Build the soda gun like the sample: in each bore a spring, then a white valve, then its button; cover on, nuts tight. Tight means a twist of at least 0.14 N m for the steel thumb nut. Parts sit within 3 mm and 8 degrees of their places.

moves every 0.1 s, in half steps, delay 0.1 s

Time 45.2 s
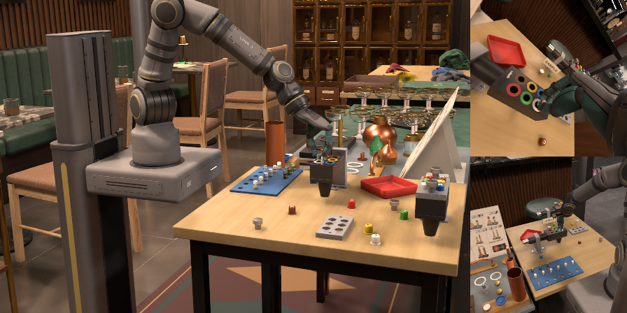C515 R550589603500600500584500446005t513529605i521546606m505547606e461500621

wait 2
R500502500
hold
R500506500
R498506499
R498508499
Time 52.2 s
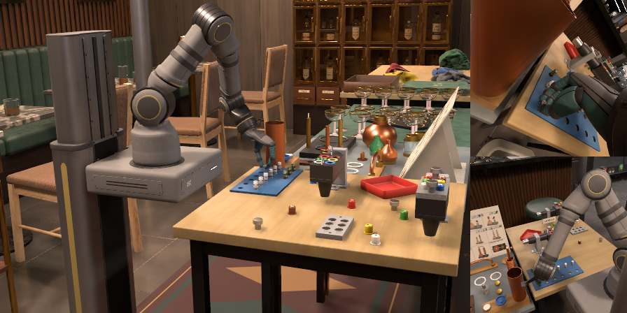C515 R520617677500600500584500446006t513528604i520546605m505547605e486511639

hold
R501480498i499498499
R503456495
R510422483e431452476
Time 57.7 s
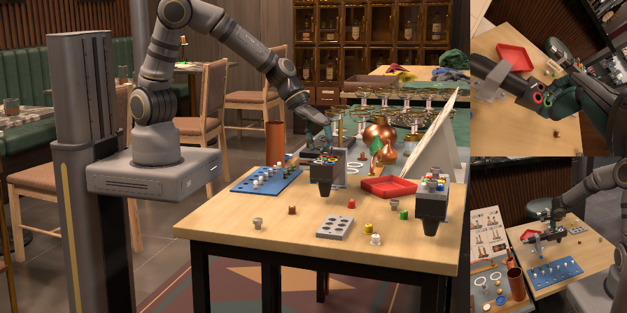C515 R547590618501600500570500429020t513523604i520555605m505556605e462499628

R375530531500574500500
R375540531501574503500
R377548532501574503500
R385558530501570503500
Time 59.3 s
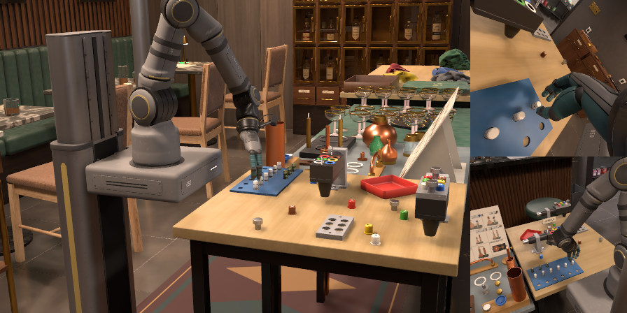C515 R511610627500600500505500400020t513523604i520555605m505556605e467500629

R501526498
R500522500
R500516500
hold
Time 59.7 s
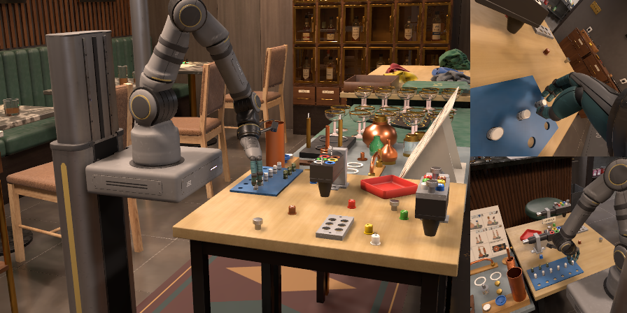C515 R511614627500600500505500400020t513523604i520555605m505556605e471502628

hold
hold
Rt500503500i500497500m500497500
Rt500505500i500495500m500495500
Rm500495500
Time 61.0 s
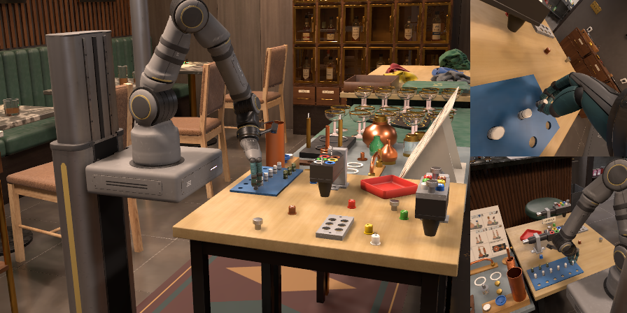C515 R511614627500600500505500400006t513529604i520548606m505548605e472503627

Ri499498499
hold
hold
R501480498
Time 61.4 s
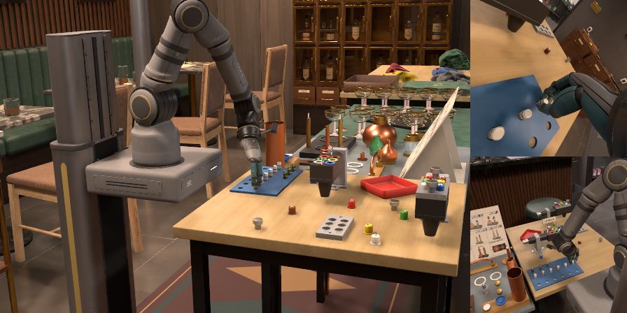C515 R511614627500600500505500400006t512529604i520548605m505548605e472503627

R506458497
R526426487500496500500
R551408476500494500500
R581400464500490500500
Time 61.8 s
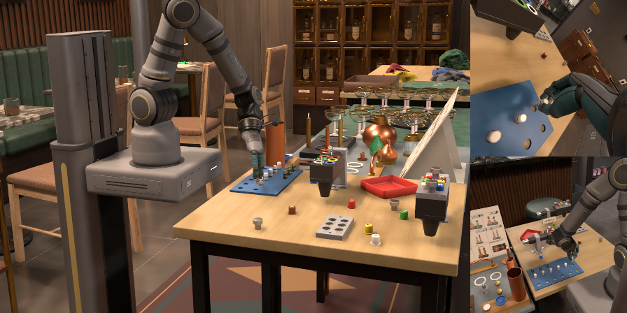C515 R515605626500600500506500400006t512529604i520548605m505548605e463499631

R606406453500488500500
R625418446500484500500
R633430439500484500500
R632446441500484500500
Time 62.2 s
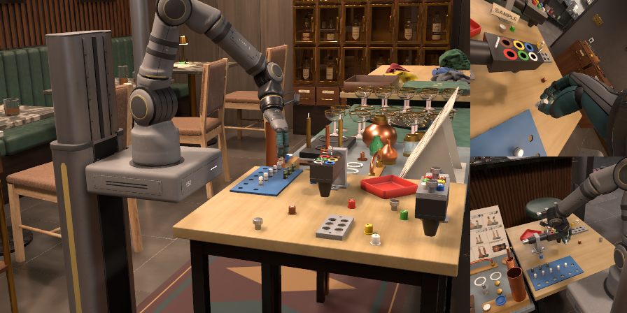C515 R533590618500600500514501401006t512529604i520548605m505548605e464499629

R624462443500486500500e565536445
R598486455498488499500e558536453
R569504469499490497500
R538510483
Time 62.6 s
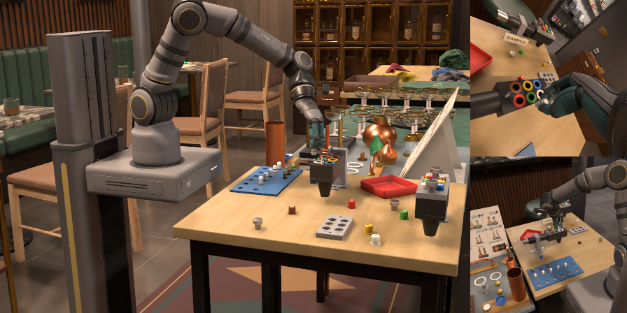C515 R551586610499600500521501402006t512529604i520548605m505548605e474505621

hold
R504502498
hold
hold
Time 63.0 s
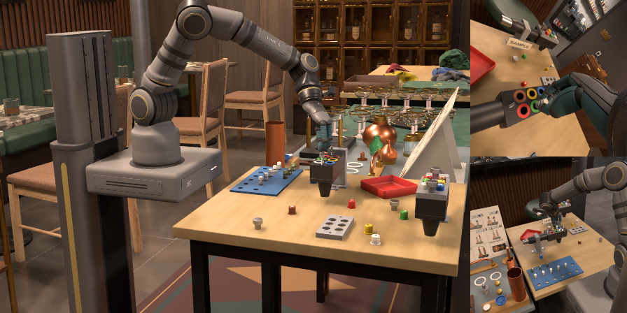C515 R553587610500600500522500402006t512529604i520548605m505548605e475506620

R500502500
hold
R500508500
R500510500
R498516499
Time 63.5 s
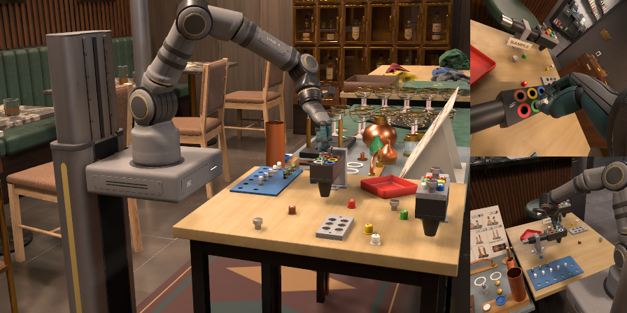C515 R553588610500600500522500402006t512529604i520548605m505548605e476506620

R500516500
R498516499
R500514500t501502500m500499500
Rt500501500i500499500
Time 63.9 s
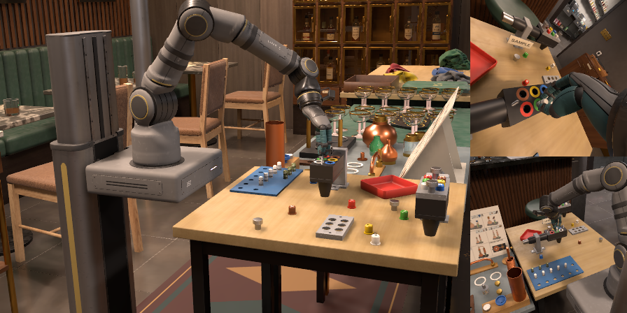C515 R553590610500600500522500402006t512529604i520548605m505548605e477507619

Rt500499500i500501500m500501500
Ri500502500
Rt500498500i500502500m500502500
Rt500497500i500503500m500503500
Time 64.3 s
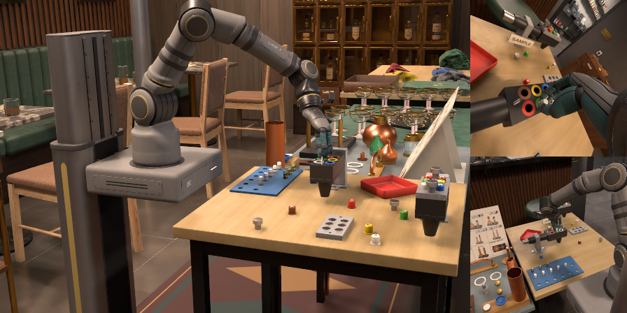C515 R553591610500600500522500402009t512528604i520550605m505549605e477507619

Rt500497500i500503500m500504500
Ri500503500
Rm500503500
hold
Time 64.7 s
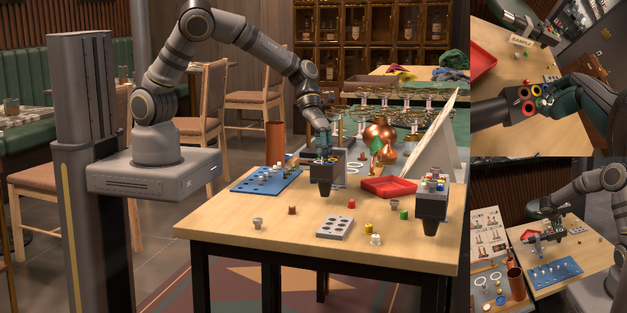C515 R553591610500600500522500402016t512525604i520553605m506554605e477507619

Ri500501500
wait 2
R495484501
R486472508
R456474528
R426490552t500498500i500502500m500502500
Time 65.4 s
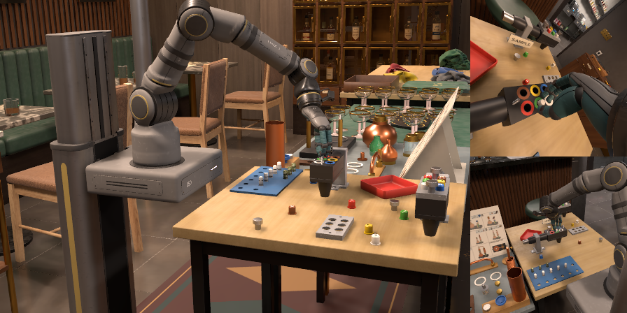C515 R552589611500600500522500402017t512525604i520554605m506554605e474505621

R397512572
R384530583
R379546584
R382558582
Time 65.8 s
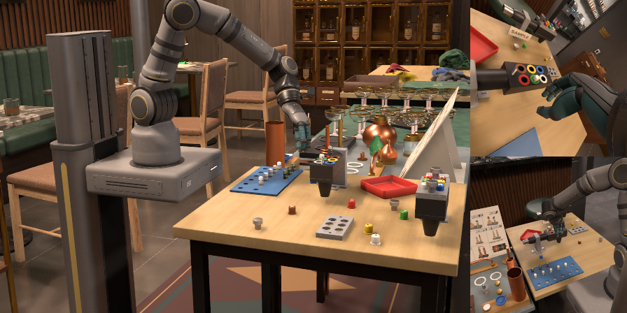C515 R536591622501600500522500403020t512523604i520556605m506556605e464499630

R393570572
R411576561
R437574544e543514486
R462562526e553520478
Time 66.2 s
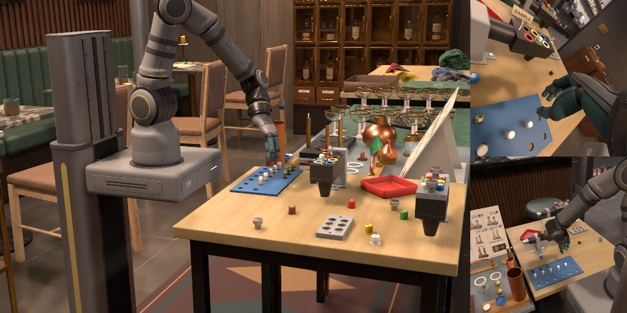C515 R519602634501600500522500403020t512523604i520556605m506556605e463499633

R482542510e542516480
hold
hold
hold
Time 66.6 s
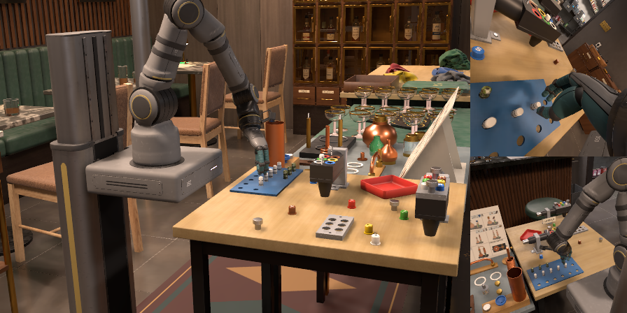C515 R515609636500600500522500402020t512523604i520556605m506556605e468501631

hold
R501508498
R501518498499500502500
R501526498
R501526498
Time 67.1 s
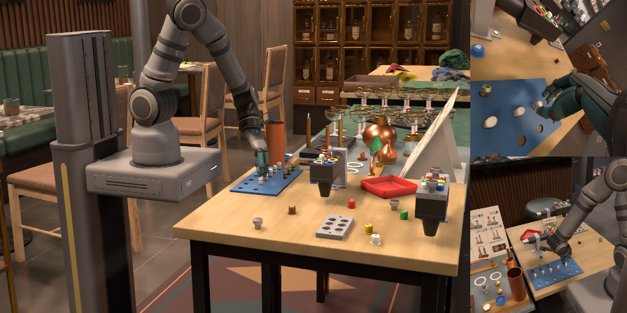C515 R515611636500600500522500402020t512523604i520556605m506556605e471502630

R501520498
R501514498
hold
hold
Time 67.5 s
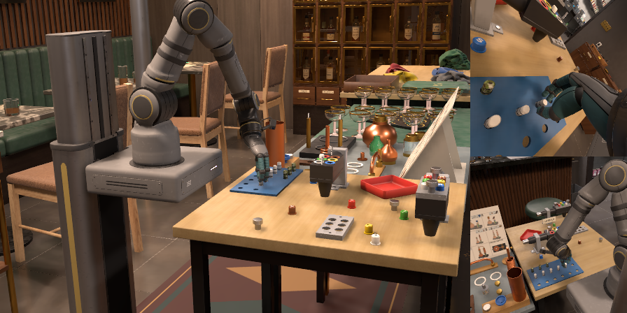C515 R515614636500600500522500402020t512523604i520556605m506556605e475504629

hold
Rt500503500i500497500m500497500
Rt500505500i500495500m500495500
Ri500495500
Rt500505500i500494500m500495500
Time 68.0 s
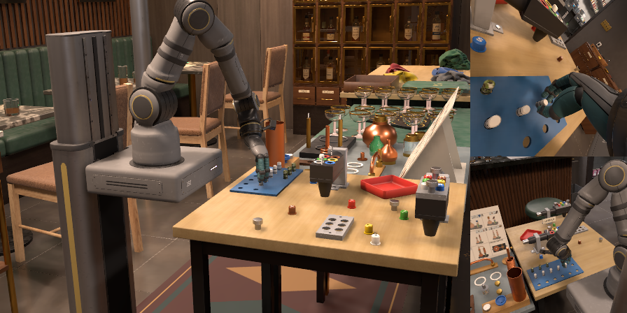C515 R515614636500600500522500402013t512527604i520552606m506552605e475504629

Rt500504500i500494500m500495500
Rt500504500i500494500m500495500
Rt500499500i500494500m500497500
Rt501504499i499498499m500499499
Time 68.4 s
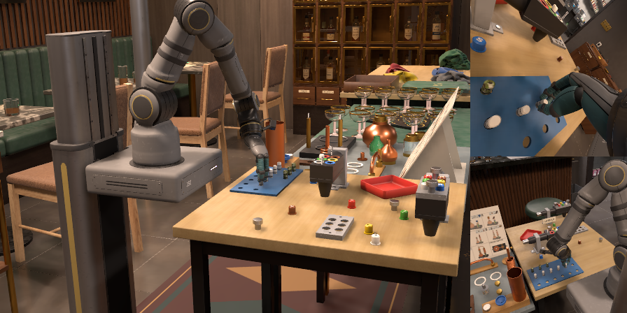C515 R515614636500600500522500402007t512528605i520547606m506548606e475504629

Rt501506498
Rt501508498i499498499m500497499
hold
Ri500496499
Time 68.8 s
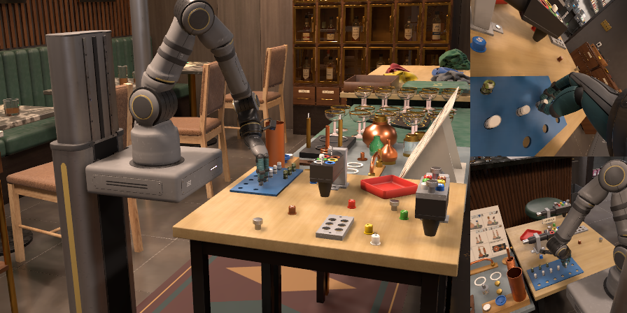C515 R515614636500600500522500402006t512530604i520547606m506548606e475504629

hold
hold
R501480498
R504458498
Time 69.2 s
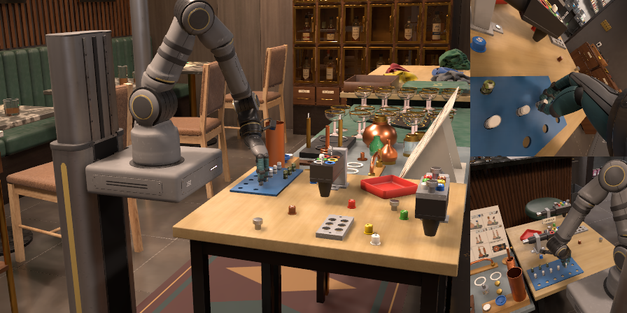C515 R515614636500600500522500402005t512529605i521546606m506548606e474503629

R516422489500498500500
R532400477500494500500
R559386458500490500500
R582388444500486500500
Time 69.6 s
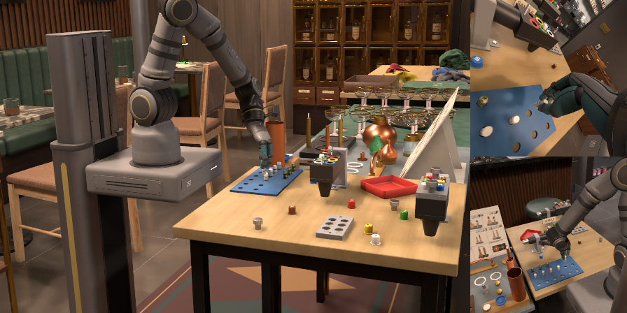C515 R520600633500600500524500403005t512529605i521546606m506548606e460498634

R603402431500484500500
R615418422500480500500
R625436413500478500500
R627452410500478500500
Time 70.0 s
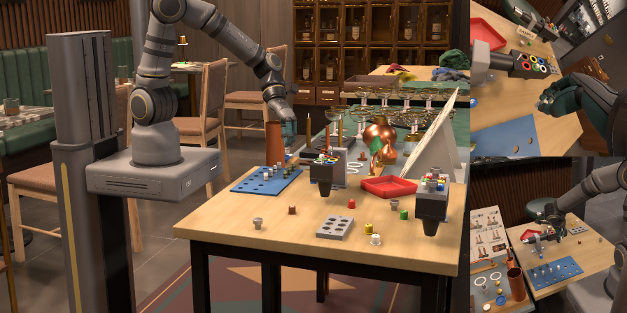C515 R538585622499600500534500406005t512529605i521546606m506548606e460498631

R623478412498480499500e571536426
R612502420499480497500
R583526442499484497500
R552538463
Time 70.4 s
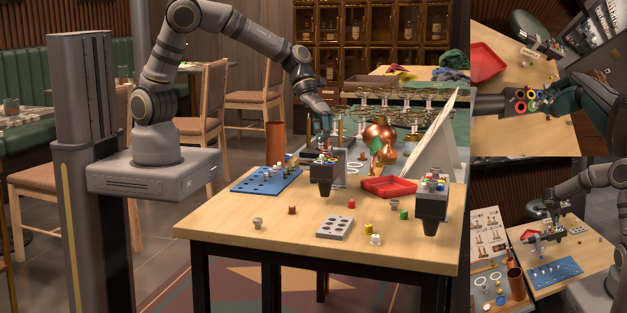C515 R557583609499600500544500410005t512529605i521546606m506548606e472504620

R525534485
hold
R503508499
hold
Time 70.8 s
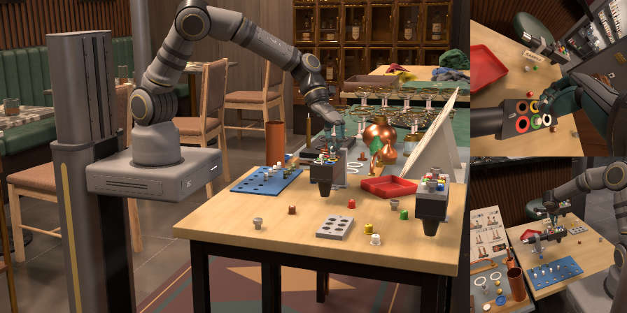C515 R560587607500600500546500411005t512529605i521546606m506548606e475506618

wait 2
R498500499
R498502499
R498506499
R498510499
R498514499
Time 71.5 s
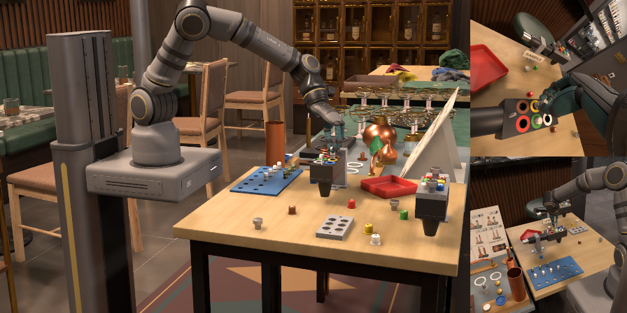C515 R560588607500600500546500411005t512529605i521546606m506548606e475507618

R498516499
R499516497
R501514498t501504499i499498499
Rt500501500i500499500m500499500
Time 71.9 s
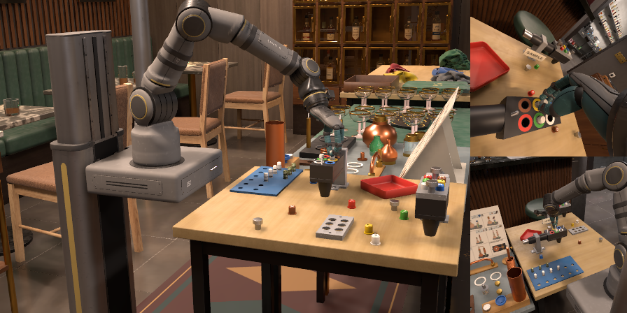C515 R559590607500600500546500411005t512529605i521546606m506548606e476507618

Rt500499500i500501500m500501500
Rt500499500i500501500m500502500
Rt500498500i500502500m500502500
Rt500498500i500503500m500503500
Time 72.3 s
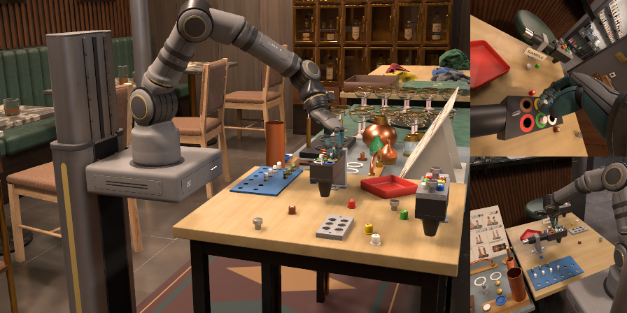C515 R560591607500600500546500411008t512528605i521548606m506550606e476507618

Rt500495500i500507500m500505500
Rt500497500
Rt500499500
Ri499501500
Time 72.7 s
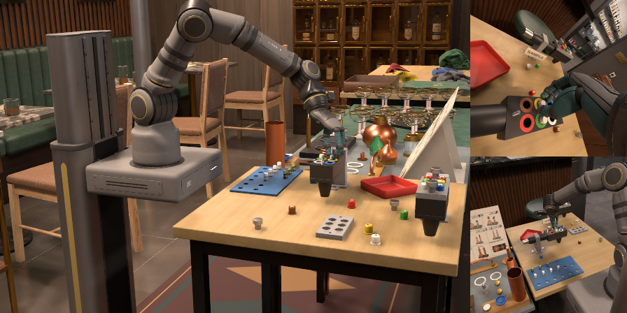C515 R560591607500600500546500411018t512524605i521554606m506554606e476507618

Rm499500499
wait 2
R496482502
R490468508
R466464531
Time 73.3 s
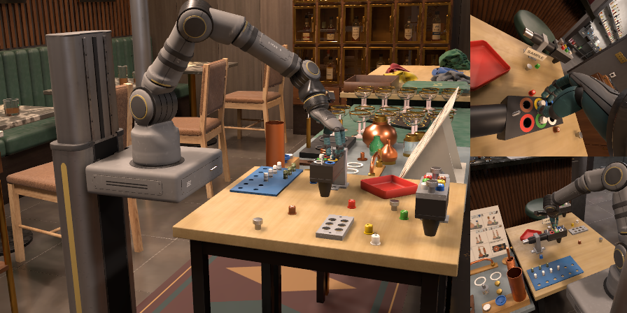C515 R559590607500600500546500411017t512525605i520554606m505554605e475506618

R439474557t500498499i500502499m500502500
R412492583
R399508596t500498500
R394526602i500501500
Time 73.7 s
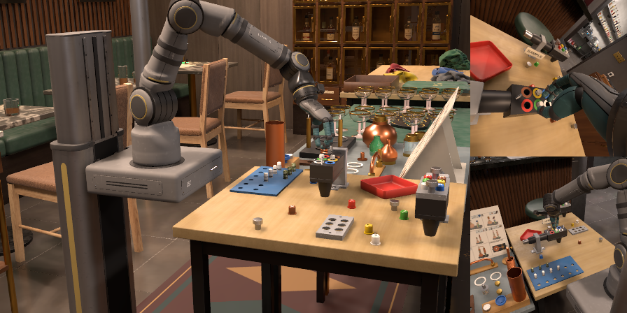C515 R549586616501600500546499411020t512523604i520555605m505556605e466500627

R393538604
R395550601
R399562596
R411574585e516504505
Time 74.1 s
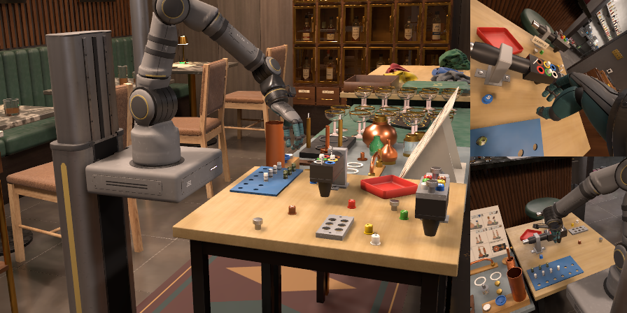C515 R532592633501600499546499411021t512522605i520556605m505556605e458497635

R426580570
R449576547
R470564527
R487542511
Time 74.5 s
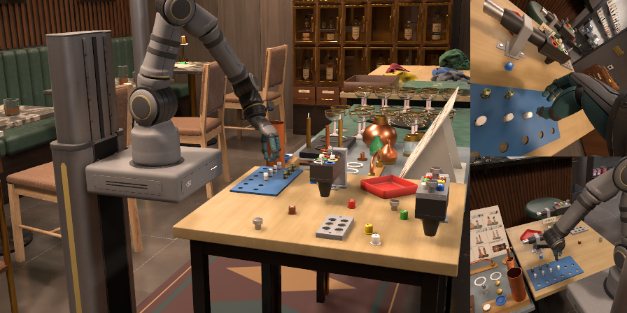C515 R520605644500600499546499411021t512522605i520556605m505556605e467500633

hold
hold
hold
hold
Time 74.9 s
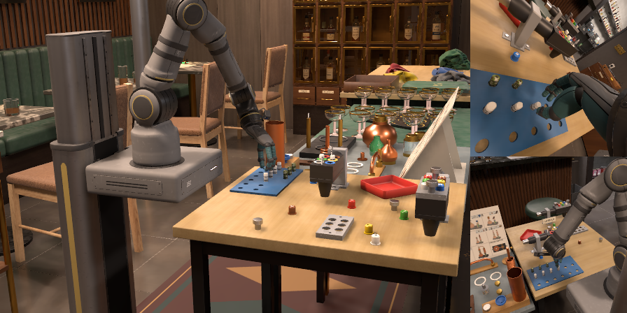C515 R519609646500600500546500411021t512522605i520556605m505556605e470501632

R501508498
R501518498
R501526498
R501526498
R499522497
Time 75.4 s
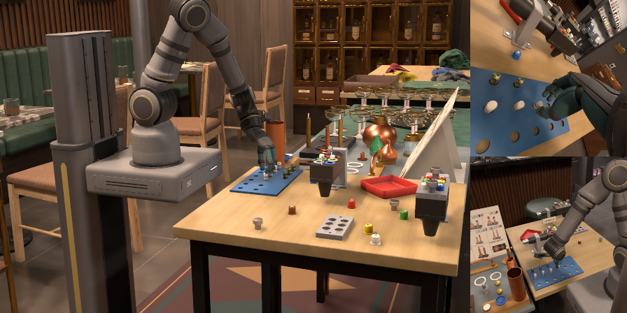C515 R519612645500600500546500411021t512522605i520556605m505556605e474503631

R498514499
R500508500
hold
R501500498
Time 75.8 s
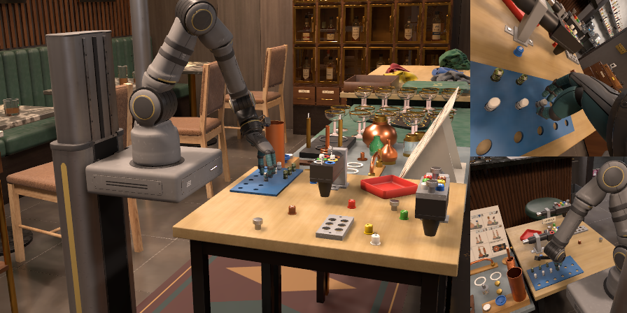C515 R519614646500600500546500411021t512522605i520556605m505556605e476504631

Rt501504500i500498500m500498500
Rt501506500i500496500m500496500
Rm500496500
Rt500505500i500496500m500496500
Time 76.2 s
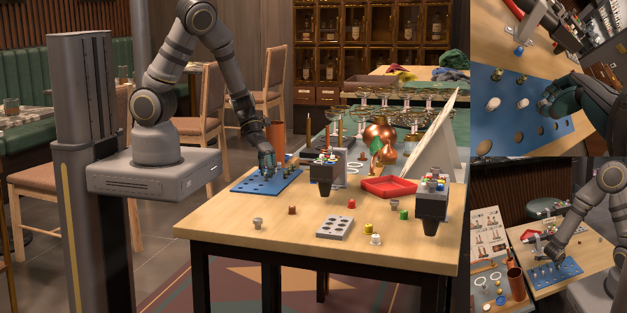C515 R519614645500600500546500411014t513527605i520553605m505553605e476504631

Rt500505500i500496500m500495500
Rt500505500i500496500
Rt500505500i500496500m500495500
Rt500502499i500498500m501500500
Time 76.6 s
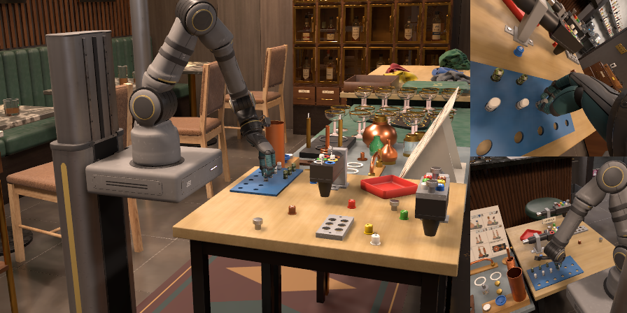C515 R519614645500600500546500411007t513530605i520550605m505549606e476504631

Rt500506498i500499499m500498499
hold
hold
Rt500504499
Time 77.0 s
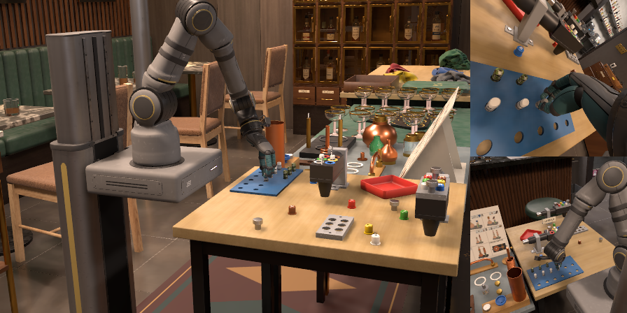C515 R519614645500600500546500411006t513531605i520550605m505550605e476504631

hold
hold
R501484498
R503466495500498500500
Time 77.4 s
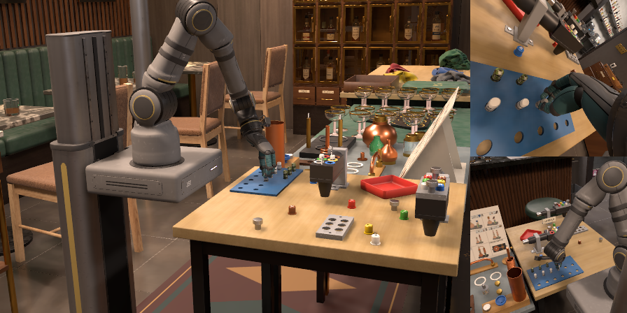C515 R519614646500600500546500411006t513531605i520550605m505550605e475504631

R514440488500496500500
R529422475502494501500
R551412456502490501500
R572412440500486500500
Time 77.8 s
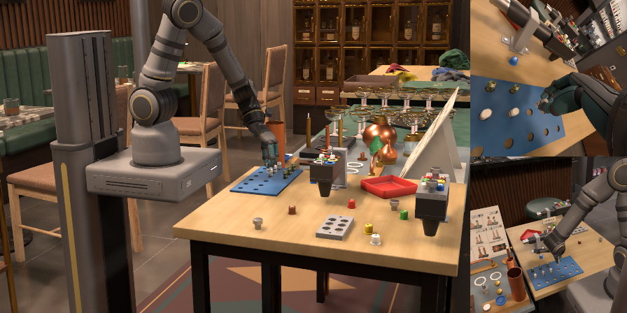C515 R523603642500600500549501413006t513531605i520550605m505550605e463499634

R586420428500482500500
R598430420500480500500
R601440415500478500500
R603450415498478499500e530512453
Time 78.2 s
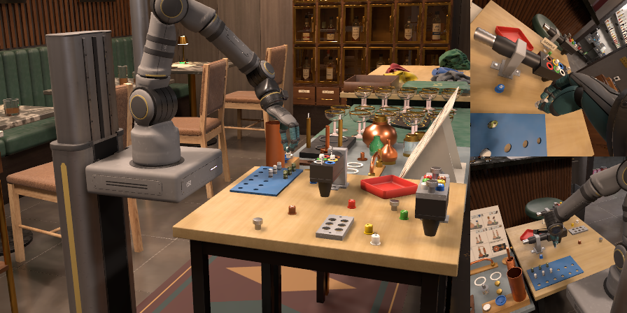C515 R538591631499600501558501418006t513531605i520550605m505550605e460498633

R597462418498480499500
R587476426498482499500
R566494443500486500500
R543506463501490498500
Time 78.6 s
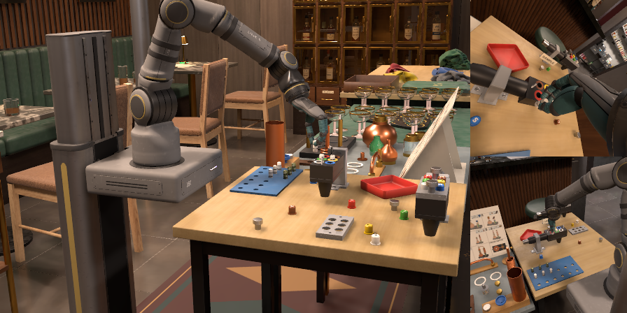C515 R553586618499600500566501425006t513531605i520550605m505550605e466501624

R523510481
hold
hold
R501500498498500499500
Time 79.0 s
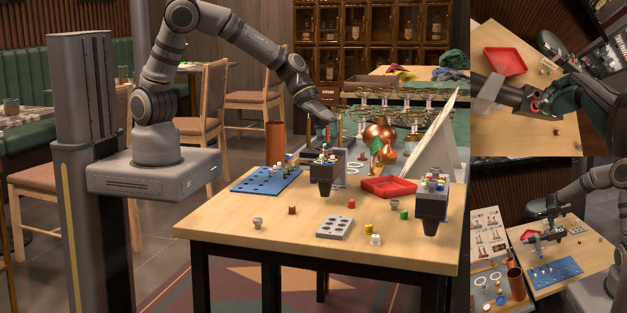C515 R556587616500600501568501426006t513531605i520550605m505550605e468502622

hold
hold
hold
R497500501
R495502501
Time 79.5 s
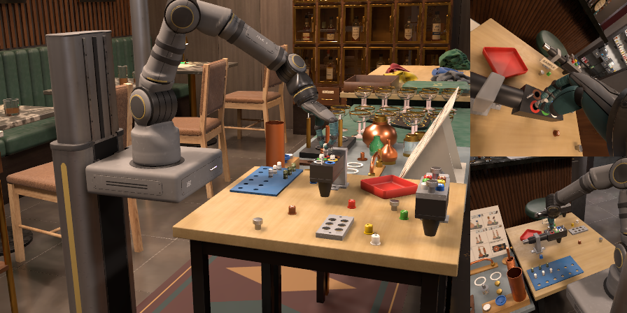C515 R556587616500600500568500426006t513531605i520550605m505550605e468502622

R495506501
R497510501
R498514499
R501516498
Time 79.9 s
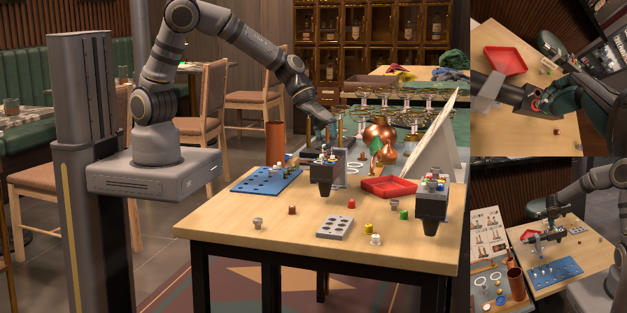C515 R555588616500600500568500426006t513531605i520550605m505550605e469502622

R499516497
R501514498t501503499
Rt500501500i500499500m500499500
Rt500499500i500501500m500501500
